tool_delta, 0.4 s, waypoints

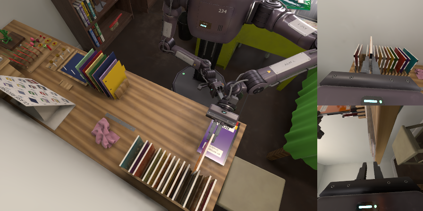R 301 929 444, 27 -1 -96, 0 100 -1, 20. L 149 667 175, -49 21 -85, -87 0 50, 6. Base. Camera 950, -7 90 43, 100 8 0

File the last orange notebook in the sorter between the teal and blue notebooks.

R500500500 L503504588500501500494 B500500500
